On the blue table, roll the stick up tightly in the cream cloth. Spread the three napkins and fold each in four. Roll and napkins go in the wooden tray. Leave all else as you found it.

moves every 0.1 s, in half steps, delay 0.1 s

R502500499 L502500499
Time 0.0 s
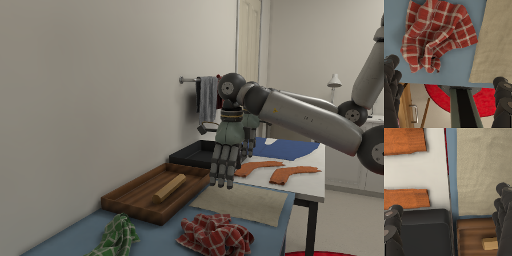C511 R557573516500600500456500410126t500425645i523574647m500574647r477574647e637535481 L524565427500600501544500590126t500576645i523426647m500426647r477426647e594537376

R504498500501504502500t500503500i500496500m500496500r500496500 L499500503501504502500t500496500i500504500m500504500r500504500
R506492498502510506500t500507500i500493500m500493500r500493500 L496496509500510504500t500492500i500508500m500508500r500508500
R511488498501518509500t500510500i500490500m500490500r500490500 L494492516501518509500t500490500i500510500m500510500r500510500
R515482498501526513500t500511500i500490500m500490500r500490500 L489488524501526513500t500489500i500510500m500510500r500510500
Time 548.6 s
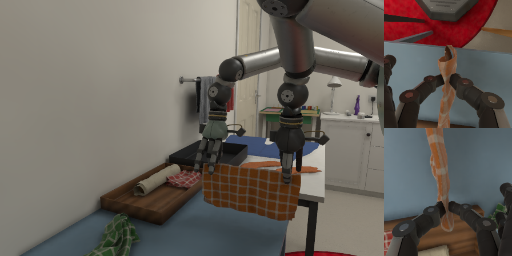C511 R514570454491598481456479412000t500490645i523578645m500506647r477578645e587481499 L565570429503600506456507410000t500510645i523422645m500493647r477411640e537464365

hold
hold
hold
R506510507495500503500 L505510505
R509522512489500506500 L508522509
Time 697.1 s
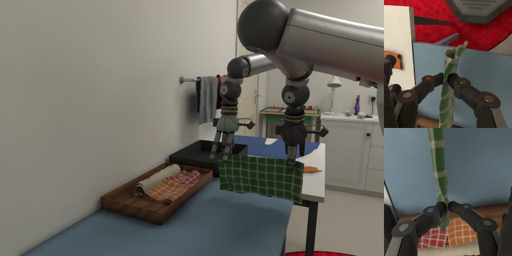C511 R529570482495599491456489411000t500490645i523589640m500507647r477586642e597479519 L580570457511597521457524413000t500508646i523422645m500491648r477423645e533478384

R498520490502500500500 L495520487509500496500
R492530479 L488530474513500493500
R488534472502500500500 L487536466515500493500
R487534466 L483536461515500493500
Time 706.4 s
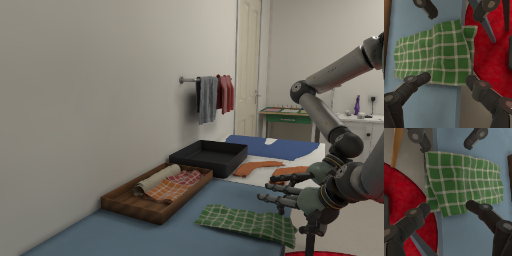C511 R578596435431571483429439535049t500466645i523603629m500533647r477601631e608518519 L566596412472571565571561465049t500534645i523397629m500467647r477397629e558504308

R522542489505502513500e536588447 L529542490507500515500e524552507
R525546491505502513500e547582453 L529546492507500515500e528556508
R521544492505502513500e548566465 L525544493504500511500
R513536493504502509500e547550482 L515536495504500507500
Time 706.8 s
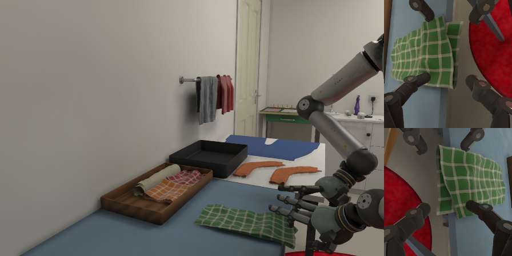C511 R582605432425565486435431532049t500466645i523603629m500533647r477601631e618535510 L572605410465565568565569468049t500534645i523397629m500467647r477397629e563515311

R507526496e538532494 L510526498
R506518499500500502500e527518500 L508518498500500502500
R504510499500500502500e515508501 L504510499
hold
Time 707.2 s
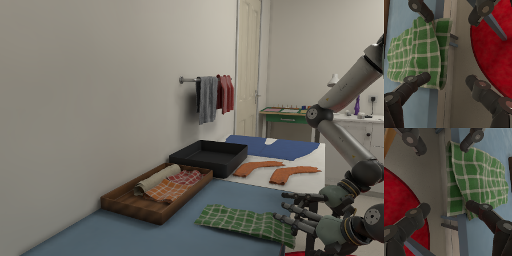C511 R583609432424563487436429531049t500466645i523603629m500533647r477601631e624540509 L573609410464563569563570468049t500534645i523397629m500467647r477397629e564518313

hold
hold
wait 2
R500502502
hold
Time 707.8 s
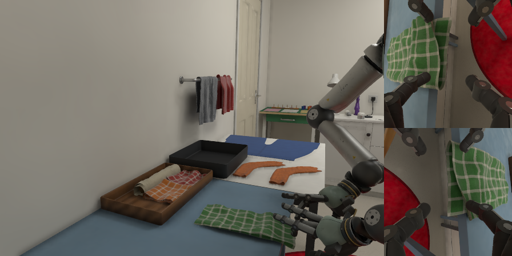C511 R583609432424563487437429532049t500466645i523603629m500533647r477601631e624540509 L573609410464563569564570468049t500534645i523397629m500467647r477397629e564518313

R500502500
hold
hold
R498508500t500498500m500502500 L500506502t500502500m500498500
R494512501e510502508 L497512505
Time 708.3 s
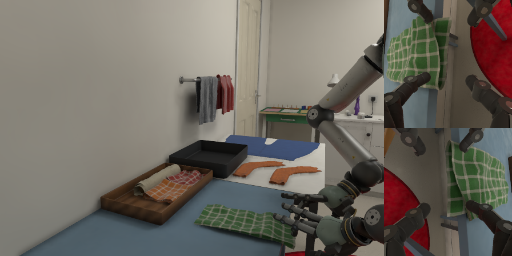C511 R583609431423563487437429532050t500466645i523603629m500533647r477601631e624540509 L573609410464563569564570468049t500534645i523397629m500467647r477397629e564519313

R489512504t500498500e515502515 L490512508m500498500
R483510508e514498517 L484508512
R477506509e515496521 L478506513
R474502512e519498524 L475504516
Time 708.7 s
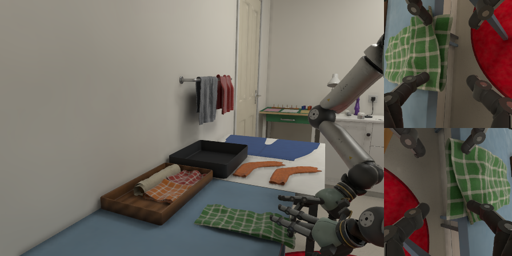C511 R579612433423563488437429532053t500464645i523603629m500535647r477601631e628541512 L570611412464563569564570468052t500536645i523397629m500466647r477397629e562519314

R472500514e524500526 L475500516
R474498514e523500524 L474498514
R480498512e518498519 L480498510
R486498509e513496514 L486498509
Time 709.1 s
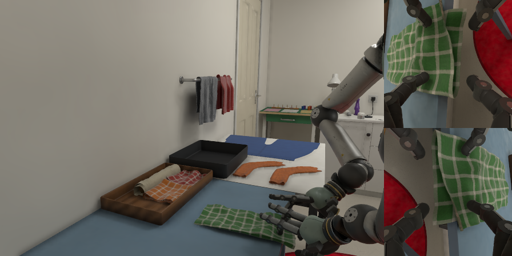C511 R573611435424563488437429531053t500464645i523603629m500535647r477601631e632541517 L564611415464563569564570468053t500536645i523397629m500466647r477397629e560518315

R493500504e508498509
L500502502
hold
hold
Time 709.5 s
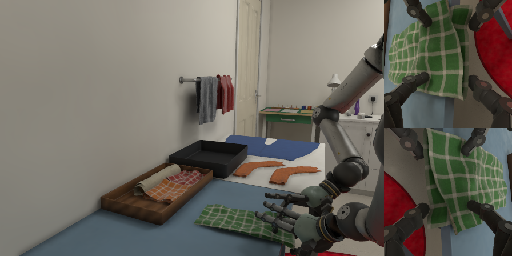C511 R572611436423563487437429531053t500464645i523603629m500535647r477601631e634541517 L562611416464563569564570468053t500536645i523397629m500466647r477397629e560517316

Rt500502500m500498500r500502498 Lt500498500m500502500
R502500502t500505500m500495500 Lt500495500m500505500
Re511504504
Rt500505500m500495500 L502500500t500495500m500505500
R504500499t500505500m500495500 Lt500495500m500505500
Rt500505500m500494500 L502500502t500495500m500506500
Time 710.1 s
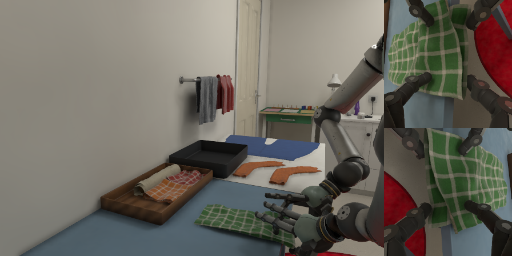C511 R572611436424563487437429532043t500468645i523603629m500530647r477600632e635542517 L562611415464563569563570468043t500532645i523397629m500471647r477397629e560517315

R502502500t500505500m500494500 Lt500495500m500505500
Rt500505500m500494500 Lt500495500m500505500
Rt500505500m500494500 Lt500495500m500506500
Rt500505500m500494500 Lt500495500m500506500
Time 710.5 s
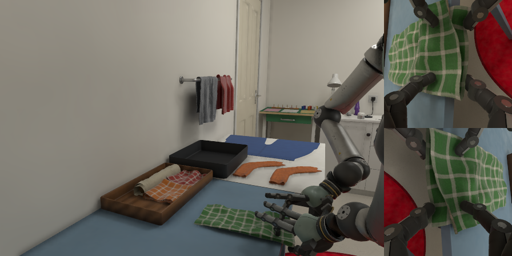C511 R572611436424563487437429531032t500474645i523603629m500523647r477600632e635542517 L562610416464563569564570468032t500526645i523397629m500476647r477397629e560517315

Rt500505500m500494500 Lt500495500m500506500
Rt500505500m500494500 Lt500495500m500506500
Rt500505500m500494500 Lt500495500m500506500
Rt500505500m500494500 Lt500495500m500506500
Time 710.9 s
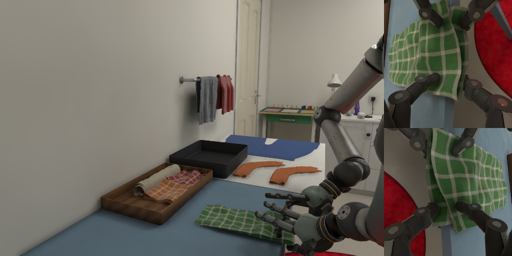C511 R572611436424563487437429531020t500479645i523603629m500516647r477600632e635542517 L562610416464563569564570468020t500521645i523397629m500483647r477397629e560517315

Rt500505500m500494500 Lt500495500m500506500
Rt500505500m500494500 Lt500495500m500506500
Rt500505500m500494499 Lt500495500m500507499
Rt500505500m500493499 Lt500495500m500507499
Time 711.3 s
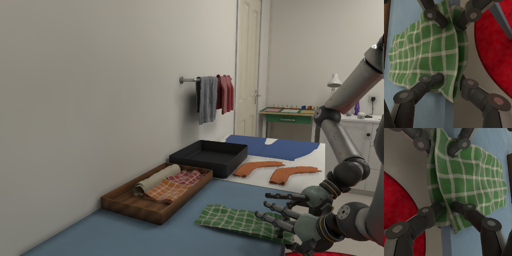C511 R572611436423563487437429532009t500484645i523603629m500511647r477600632e635542517 L562610416464563569563570468011t500516645i523397629m500487648r477397629e560517315

Rt500505500m500493499 Lt500495500m500503499
Rt500505500m500496499 Lt500495500
Rt500505500m500498499 Lt500495500
Rt500505500 Lt500495500
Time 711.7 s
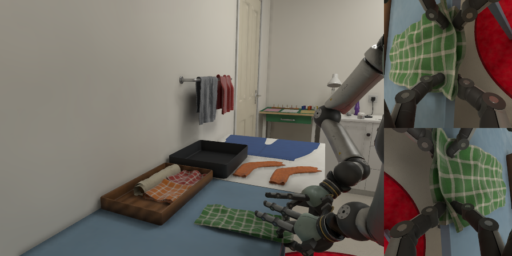C511 R572611436423563487437429531004t500490645i523603629m500511648r477600632e635542517 L562610416464563569563571468004t500509645i523397629m500487648r477397629e560517315

Rt500506500 Lt500495500
Rt500506499 Lt500494500
Rt500507499 Lt500494500
Rt500503499m500494498 Lt500497499m500505498
Rt500506497i500498502m500488495r500502499 Lt500494497i500501501m500512496r500502501
Rt500510495i500494505m500481492r500498501 Lt500493496i500504503m500514494r500504503
Rt500512494m500478490r500495504 Li500505505m500514495r500506505
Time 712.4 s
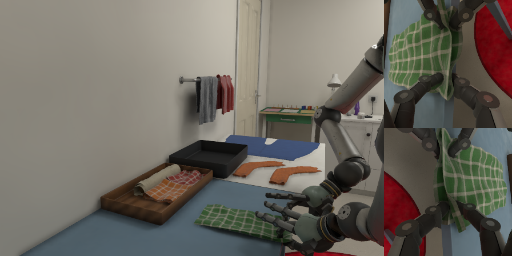C511 R572611436423563487437429532002t500492646i523603629m500512648r477600631e635542517 L562610416464563569563570468002t500506646i523398629m500486648r477399630e560517315

Ri500494505r500494505e509500502 L502502500i500506505r500506505
R502502500i500494505r500494505 Li500506505r500506504
Rt500508497i500494505m500485494r500493505 L504502499r500506505
R502502500i500494505r500496503 Li500503502r500505504
